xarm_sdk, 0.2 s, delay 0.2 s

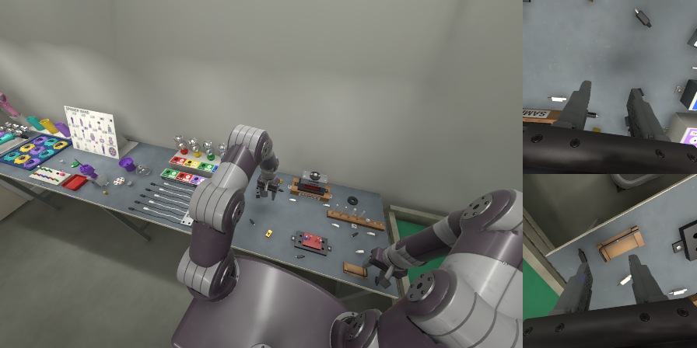R 327 -300 130, 0 1 -100, 18 98 1, 50. L 475 191 144, -1 -1 -100, -1 100 -1, 50. Base. Camera 15 30 869, 60 26 -76, 39 -92 0
right.set_servo_cartesian([326.6, -300.0, 130.5, 179.5, -0.2, 169.8])
right.set_gripper_position(456)
left.set_servo_cartesian([474.6, 191.4, 143.5, -179.6, -0.5, -179.7])
left.set_gripper_position(448)
base.move(0.0, 0.0, 0.0)

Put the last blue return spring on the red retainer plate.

right.set_servo_cartesian([326.5, -300.1, 130.4, 179.5, -0.1, 169.9])
left.set_servo_cartesian([481.4, 207.4, 131.7, -180.1, -0.4, -174.1])
base.move(-0.2, -0.1, 0.0)
